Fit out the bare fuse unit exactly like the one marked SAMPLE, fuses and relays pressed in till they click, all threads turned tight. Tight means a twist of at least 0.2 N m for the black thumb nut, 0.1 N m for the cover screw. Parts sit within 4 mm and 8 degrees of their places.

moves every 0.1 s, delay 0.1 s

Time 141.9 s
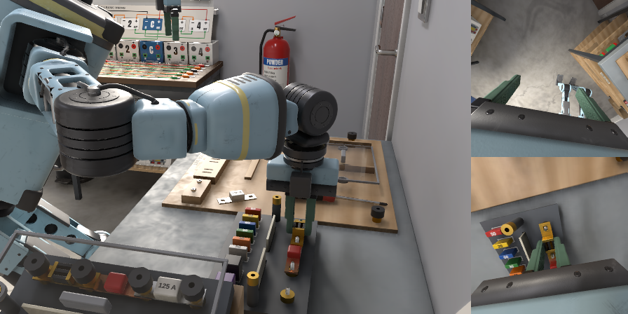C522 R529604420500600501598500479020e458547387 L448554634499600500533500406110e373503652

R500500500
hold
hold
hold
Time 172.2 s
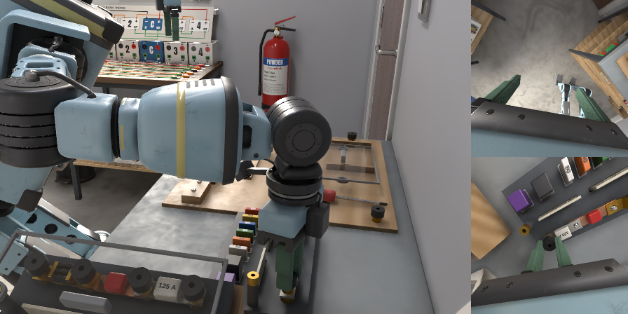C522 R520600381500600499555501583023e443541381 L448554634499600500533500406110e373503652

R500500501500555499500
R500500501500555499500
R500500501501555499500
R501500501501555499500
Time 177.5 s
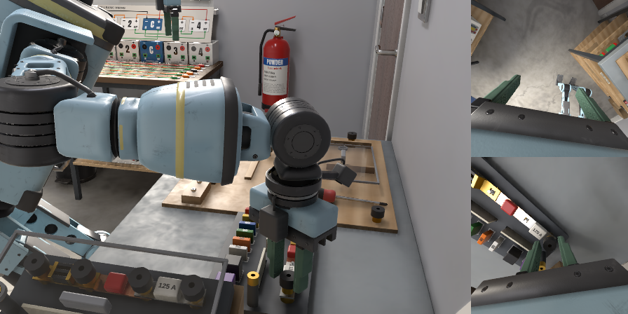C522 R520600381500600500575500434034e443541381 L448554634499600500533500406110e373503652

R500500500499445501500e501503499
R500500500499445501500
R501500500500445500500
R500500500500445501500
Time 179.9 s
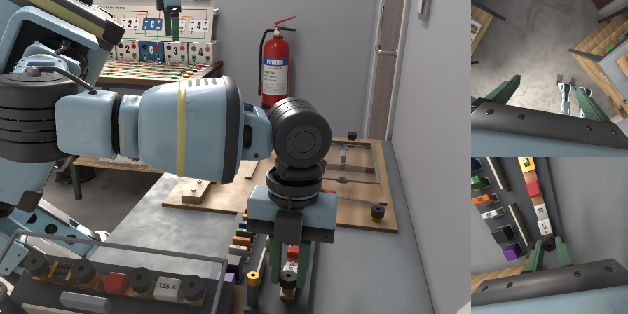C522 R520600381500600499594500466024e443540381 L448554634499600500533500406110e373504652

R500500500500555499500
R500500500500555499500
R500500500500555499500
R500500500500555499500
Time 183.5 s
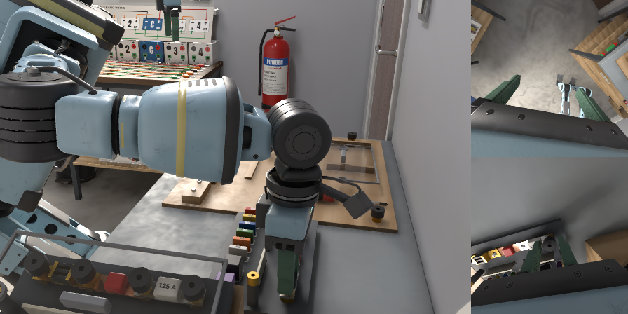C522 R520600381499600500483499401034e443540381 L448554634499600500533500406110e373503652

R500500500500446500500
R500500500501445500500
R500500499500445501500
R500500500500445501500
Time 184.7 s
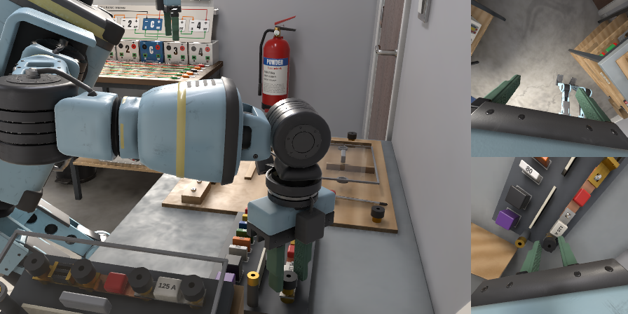C522 R520600381500600499575501566034e443540381 L448554634499600500533500406110e373503652

R500500500500449501500
R500500500500468500500
R500500500500488500500
hold
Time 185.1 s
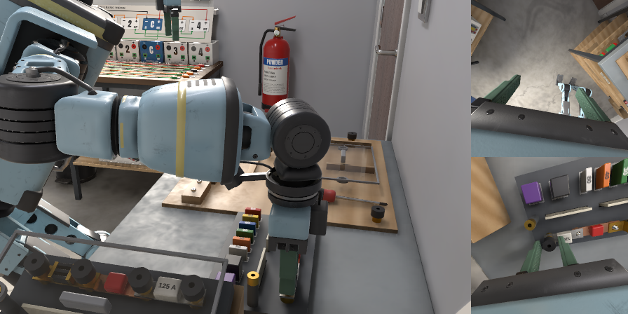C522 R520600381500600499517501599034e443540381 L448554634499600500533500406110e373503652

hold
R500500500500523500487
R500500500500546499500
R500500500501555499500
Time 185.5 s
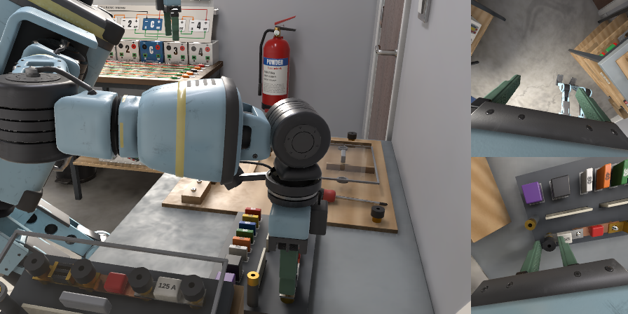C522 R520600381500600499527501596028e443540381 L448554634499600500533500406110e373503652

R500500500501555499500e501503499
R500500500500555499500
R500500500500555499500
R500500500501555499500
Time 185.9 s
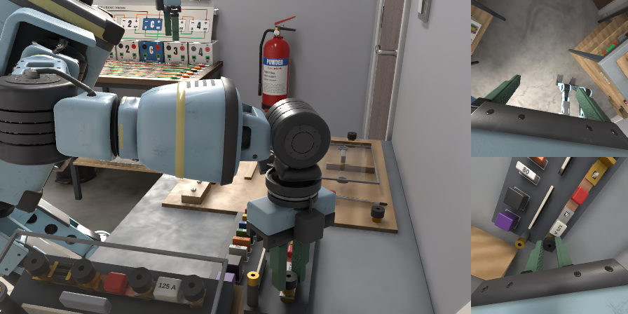C522 R520600381500600499589500546023e443540381 L448554634499600500533500406110e373504652

R500500500501555499500
R500500500500555499500
R500500500500555499500
R500500500500555499500
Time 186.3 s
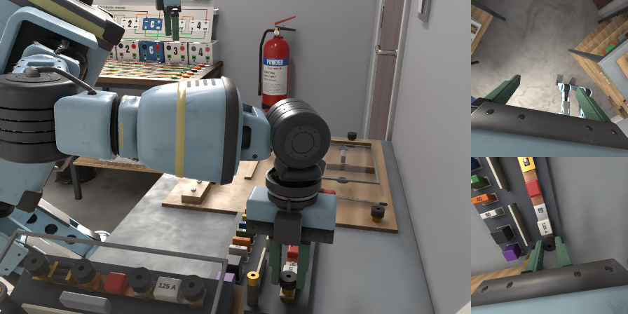C522 R520600381500600499594500466023e443540381 L448554634499600500533500406110e373504652

R500500500500555499500
R500500500500555499500e499502499
R500500500500555498500
R500500500500555498500
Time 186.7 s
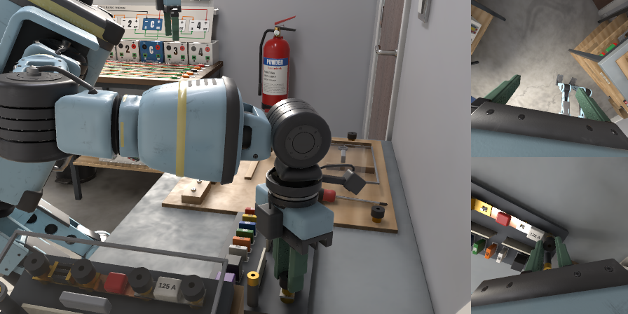C522 R520600381500600499539499408023e443540381 L448554634499600500533500406110e373503652

R500500500500555499500
R500500500500555499500
R500500500500555499500
R500500500500555499500
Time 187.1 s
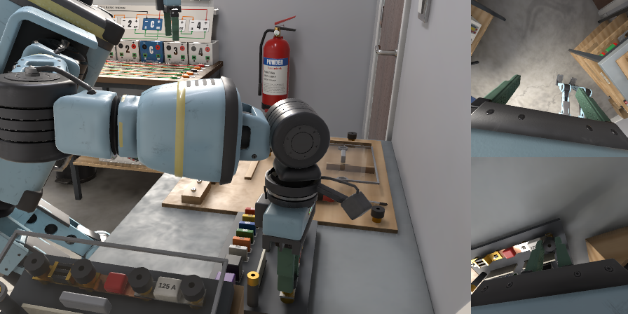C522 R520600381500600499459499409023e443540381 L448554634499600500533500406110e373503652

R500500500500555499500e502504499
R500500500500555499500
R500500500501555499500
R500500500501555499500
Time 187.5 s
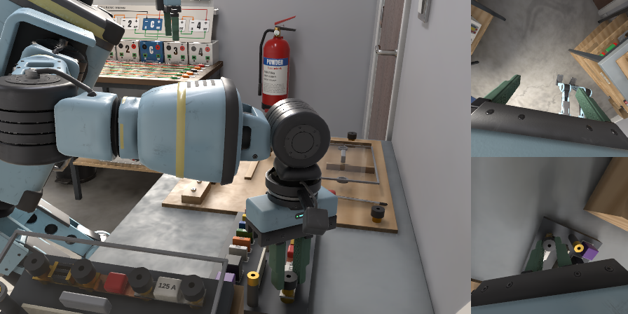C522 R520600381500600498405500468023e443540381 L448554634499600500533500406110e373504652

R500500500500555499500
R500499500500555499500
R500499500500555499500
R500499500500555499500
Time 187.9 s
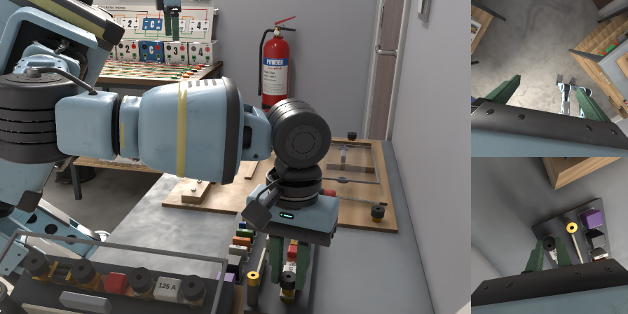C522 R520600381500600499412500548023e443540381 L448554634499600500533500406110e373504652

R500499500500551499500
R500499500500532499500
hold
R500499500500502499500
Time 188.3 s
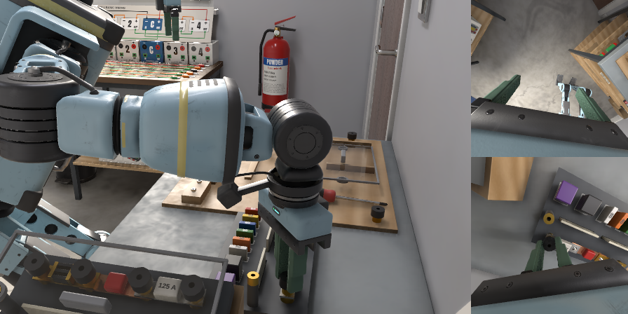C522 R520600381499600499462501593023e443540381 L448554634499600500533500406110e373504652

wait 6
R500498500
hold
hold
R500498500500477500511
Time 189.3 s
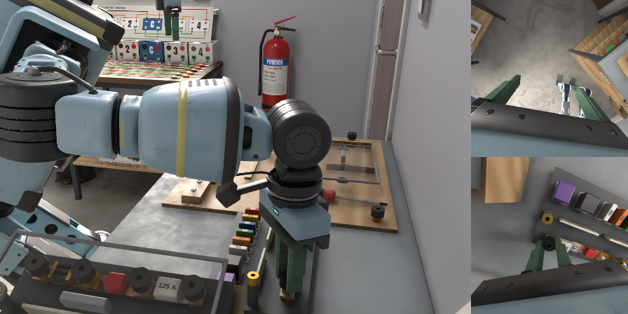C522 R520600381500600499464501593023e443540381 L448554634499600500533500406110e373504652

R500498500500454500500e499502499
R499499500500446500500
R500501500500446501500
R500501500500446501500
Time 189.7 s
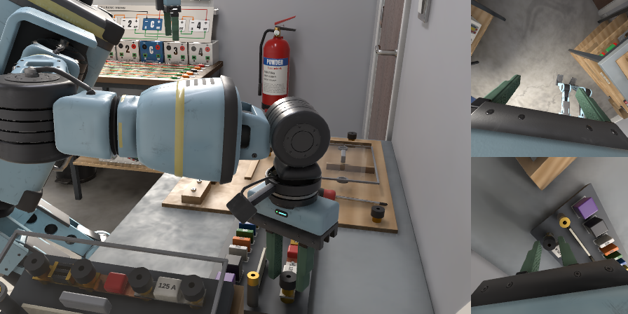C522 R520600381500600500415500553034e443540381 L448554634499600500533500406110e373503652

R500500501500445501500
R500500500500445500500
R500500500500446500500
R500500500500446501500e500504499
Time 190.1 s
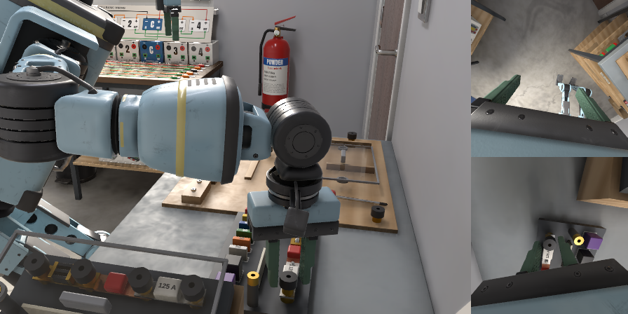C522 R520600381500600500403500475034e443540381 L448554634499600500533500406110e373504652

R500500500500445501500
R500500500500445500500
R499501500500446500500
R500500500500446500500
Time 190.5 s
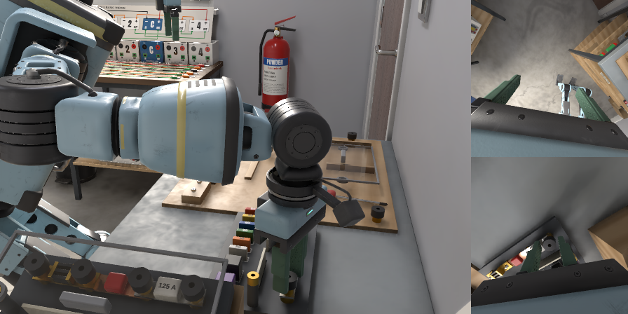C522 R520600381500600500452499412034e443540381 L448554634499600500533500406110e373504652

R500500500500446501500
R500500500500446501500
R500500500500445501500
R500500500500445500500
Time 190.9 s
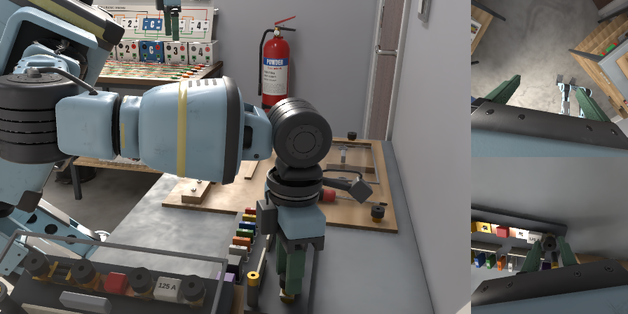C522 R520600381499600499531500405034e443540381 L448554634499600500533500406110e373504652

R500500500500446500500
R500500500500446501500
R500500500500445501500e502504499
R500500500500445501500
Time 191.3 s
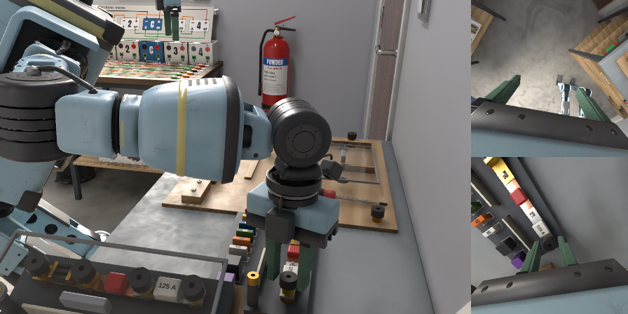C522 R520600381499600499590500457034e443540381 L448554634499600500533500406110e373504652

R500499500500446501500
R500500500500446501500
R500500500500445500500
R500500499500445500500
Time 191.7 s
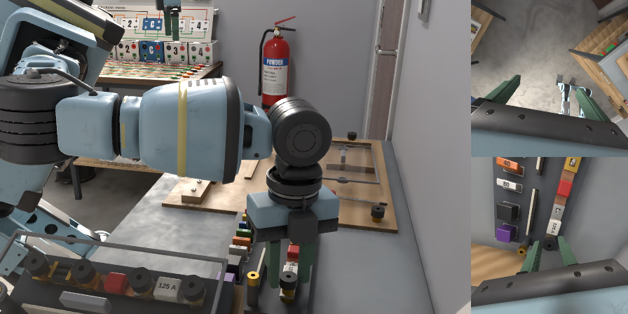C522 R520600382499600499593501537034e443540381 L448554634499600500533500406110e373504652

R500500499500446501500
R500500500500446501500
R500500501500449501500
R500500500500468501500
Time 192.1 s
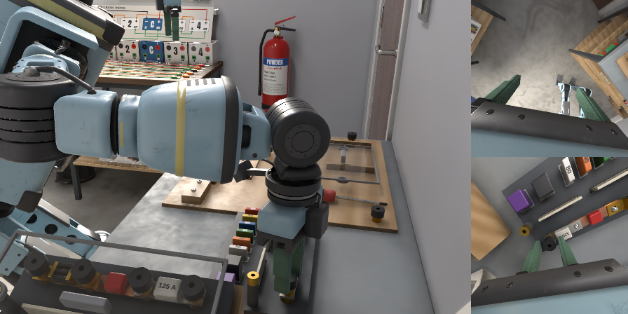C522 R520600381500600499537501593034e443540381 L448554634499600500533500406110e373504652

hold
hold
R500500500500500500500
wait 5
R500501500
hold
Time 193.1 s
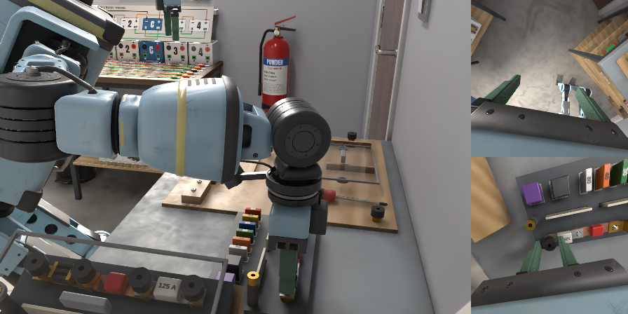C522 R520600381500600499519501598034e443540381 L448554634499600500533500406110e373504652

hold
hold
R500500500500523499487
R500500500500545499500e500502499
R500500500500553499500
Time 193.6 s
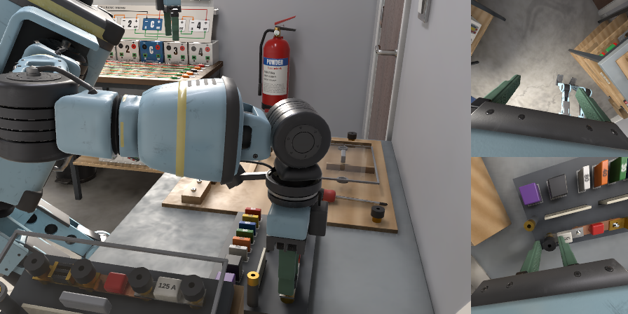C522 R520600381500600499532501595033e443540381 L448554634499600500533500406110e373504652

R500500500500554499500
R500500500500555499500
R500500500500555499500
R500500500500555499500
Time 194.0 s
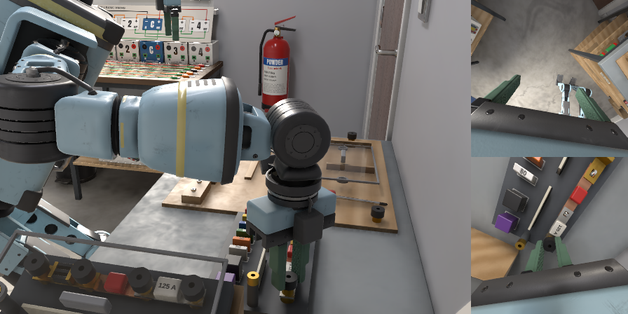C522 R520600381500600499591501542023e443540381 L448554634499600500533500406110e373503652

R500500500500554499500
R500500500500554499500e500503499
R500499500500555499500
R500499500500555499500
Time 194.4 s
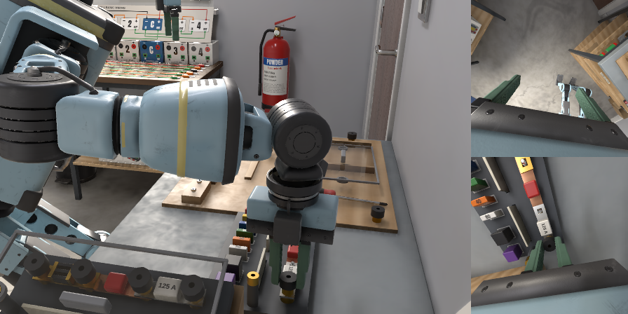C522 R520600381499600499593500463023e443540381 L448554634499600500533500406110e373503652

R500499500500554499500
R500499500499554499500
R500499500499555499500
R500499500500555499500
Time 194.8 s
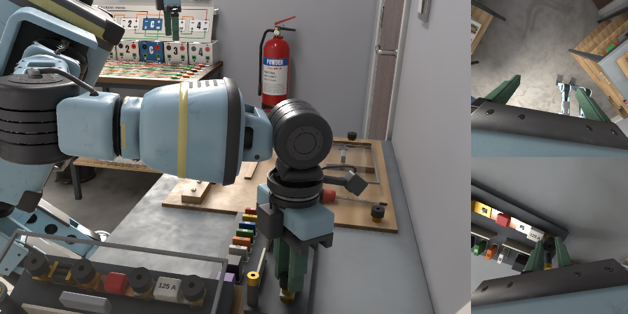C522 R520600381499600499537499407023e444540381 L448554634499600500533500406110e373504652

R500499500500554499500
R500499500499554499500
R500499500499555499500e499502499
R500499500500555499500
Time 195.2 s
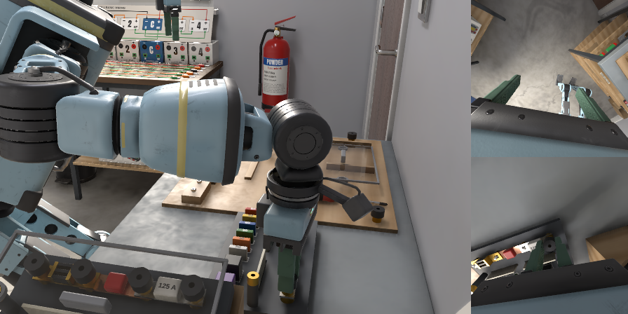C522 R520600381499600499458499409023e443540381 L448554634499600500533500406110e373504652

R500499500500554499500
R500499500500554499500
R500499500500555499500
R500499500500555499500
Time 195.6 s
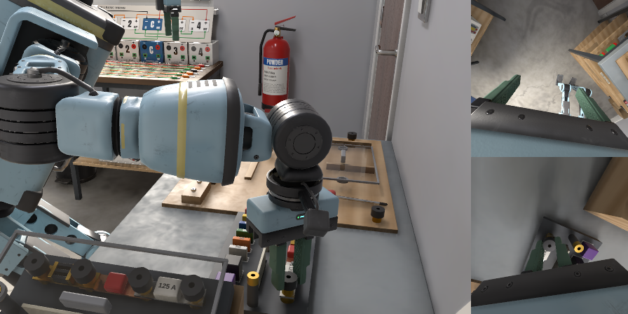C522 R520600381499600499405499469023e443540381 L448554634499600500533500406110e373504652

R500499500500554499500
R500499500499554499500e499502499
R500499500499555499500
R500499500500555499500
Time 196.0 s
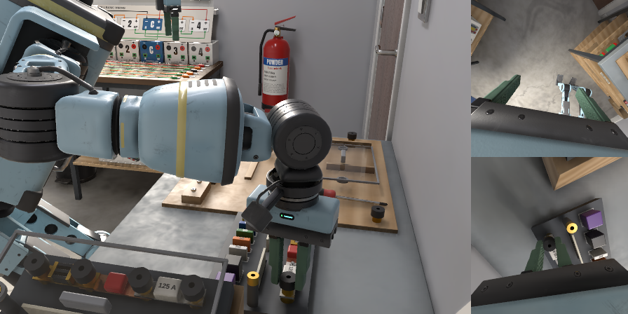C522 R520600381499600499412500548023e443540381 L448554634499600500533500406110e373504652

R500500500500495500500
hold
hold
hold
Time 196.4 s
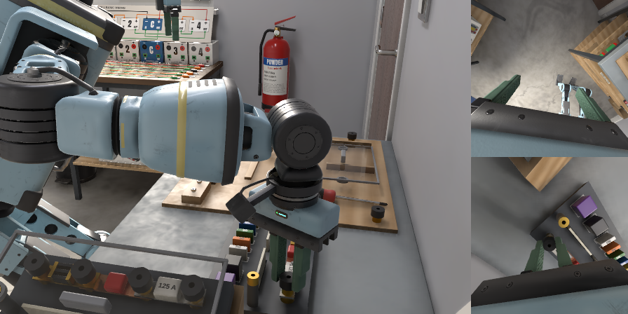C522 R520600381499600499422500563023e443540381 L448554635499600500533500406110e373504652

hold
R500500500500505500490
R500500500500509500490
R500500500500511500490
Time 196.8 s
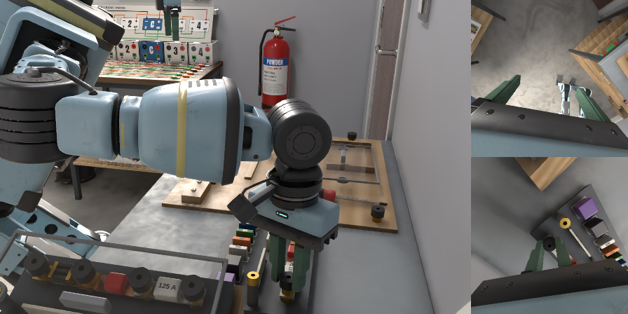C522 R520600381499600499423500563023e443540381 L448554634499600500533500406110e373504652

R500500500500511500500
R500500500500508500500
hold
hold
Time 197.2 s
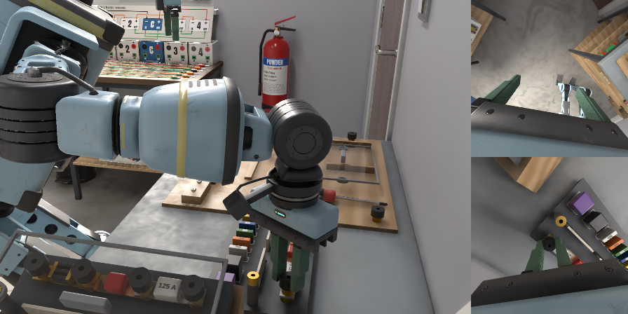C522 R520600381499600499431500572022e443540381 L448554634499600500533500406110e373504652

R500500500500502500512
hold
hold
hold
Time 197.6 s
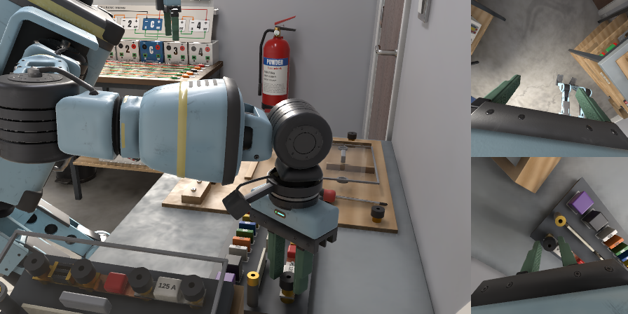C522 R520600381499600499432500573034e443540381 L448554634499600500533500406110e373504652

R500498500
R500485500
R499472503500498500500
R493470517500492500500
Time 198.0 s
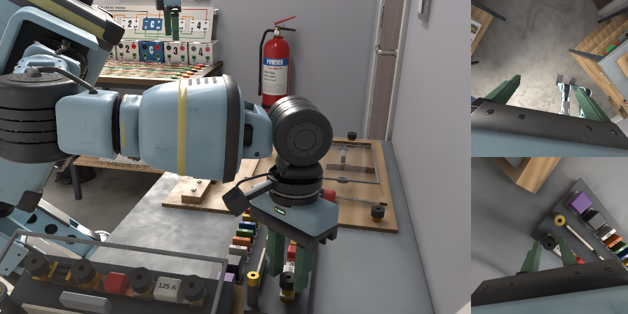C522 R520598381499600499432500574034e443540381 L448554634499600500533500406110e373504652

R487475534500486500500
R484486544500482500500e489498497
R482496549500482500500
R481502551500482500500
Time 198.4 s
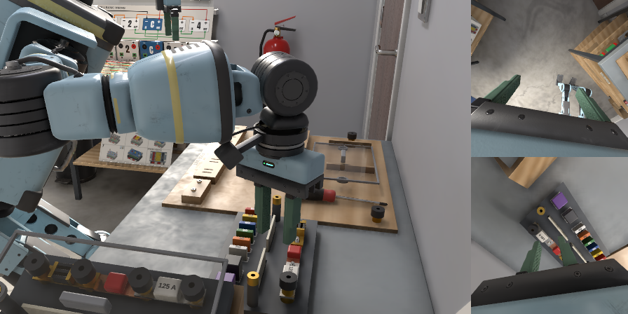C522 R515587394500600499420500560034e440538380 L448554635499600500533500406110e373504652

R481504551501482500500
R481505551501482501500
R481505551501482501500
R482505551501481500500
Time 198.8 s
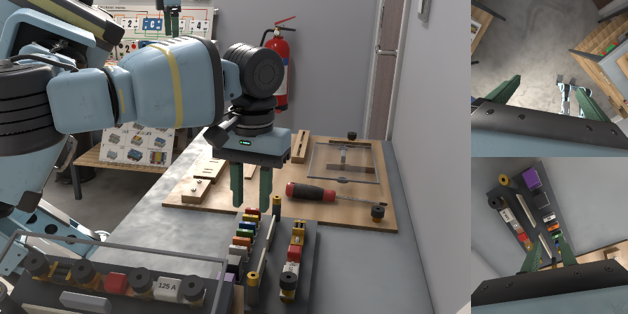C522 R507588415500600499407501537034e439537380 L448554634499600500533500406110e373504652

R482505551501482500500
R481504551500482501500
R481504551500482501500
R483505551501482500500
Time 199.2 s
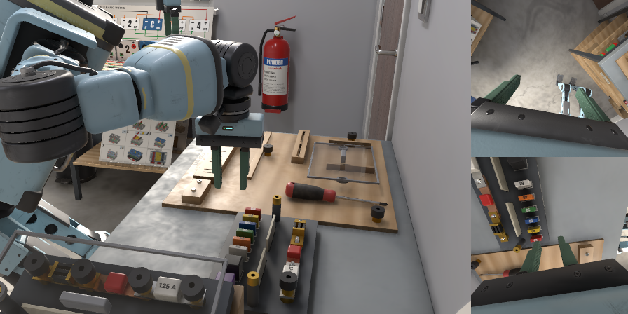C522 R498590437500600499400500510034e445540382 L448554634499600500533500406110e373504652

R486505552501482500500e539518518
R490504553500482500500e545518524
R495504554500482500500
R501505554501482501500
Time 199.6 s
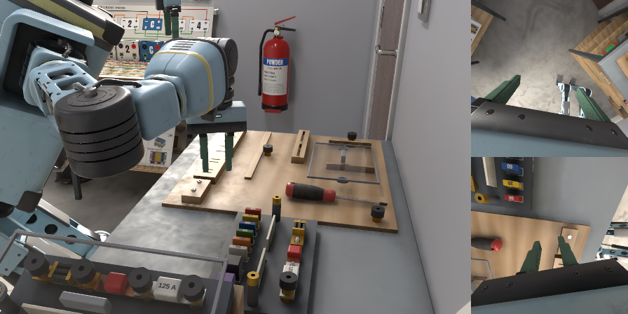C522 R492592460501600499402501482034e462548390 L448554634499600500533500406110e373504652

R507505553501482501500
R514504551500482500500
R519504550500482500500
R525504548501482500500e530502545
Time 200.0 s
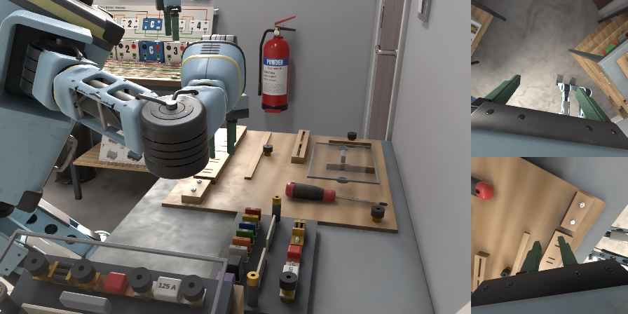C522 R494594483500600499410500456034e482556409 L448554634499600500533500406110e373504652

R529504545501482500500e525493541
R533503542500482499500e521496540
R535503539500483499500e518499541
R534503535501484499500
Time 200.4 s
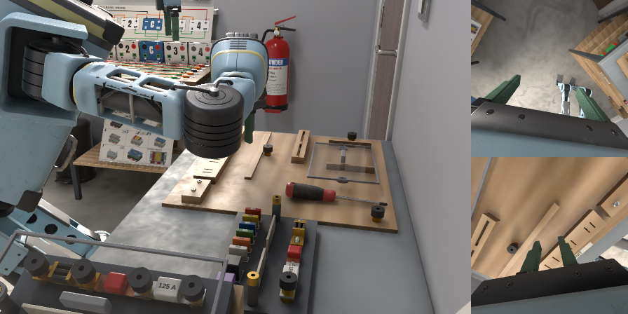C522 R506596503500600500425500433034e494556428 L448554634499600500533500406110e373503652

R530502530501486500500
R523502523501489500500
R516502516500493499500
R508501507500497499500
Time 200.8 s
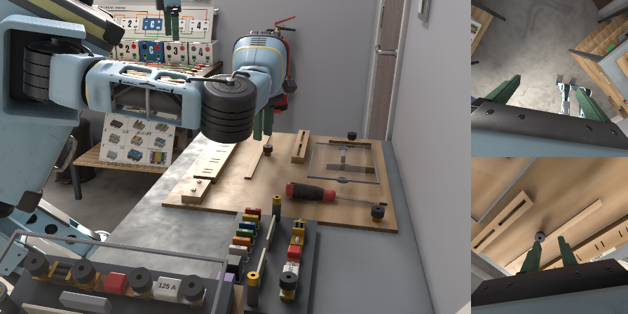C522 R518597517499600500441500419034e498556443 L448554635499600500533500406110e373504652

R503500502
hold
hold
R500500499501500500508
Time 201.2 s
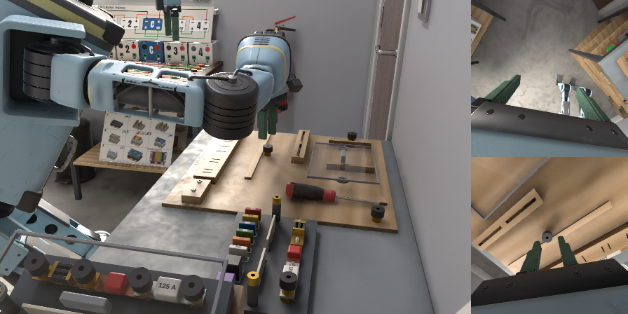C522 R520597519500600500443500418034e499556446 L448554634499600500533500406110e373504652

hold
hold
hold
hold
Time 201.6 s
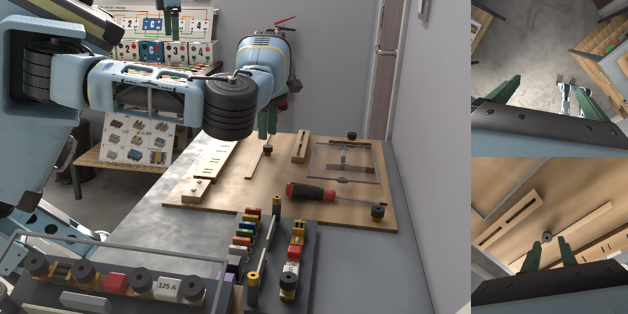C522 R520597519500600501443501418034e499556445 L448554634499600500533500406110e373504652

hold
hold
hold
R487499499499500500500
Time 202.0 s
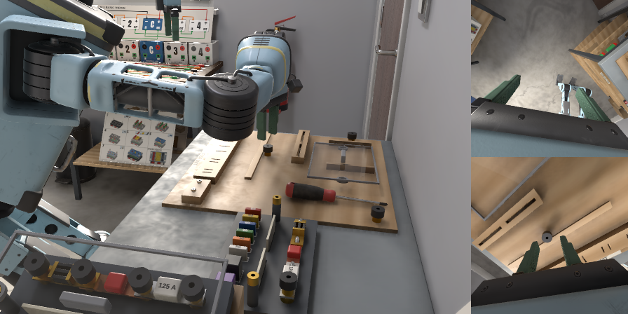C522 R520597519500600501443501418042e499556445 L448554634499600500533500406110e373504652

R475499498
R474500497
R480500497
R489500499
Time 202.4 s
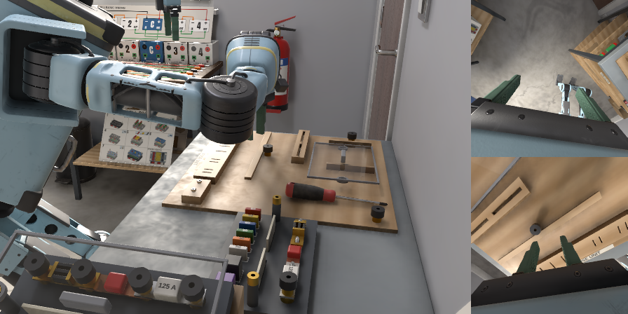C522 R511597517500600500443500418042e498557443 L448554634499600500533500406110e373504652

R496500500
hold
hold
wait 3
R502491501499497500500e502487501
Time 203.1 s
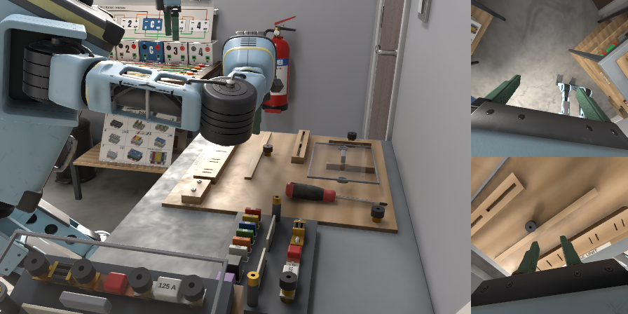C522 R509597517500600500443500418042e498557442 L448554634499600500533500406110e373504652

R504483501499494500500e503478501
R510489502500489500500e502484502
R516501503500485500500
R518507504500484500500
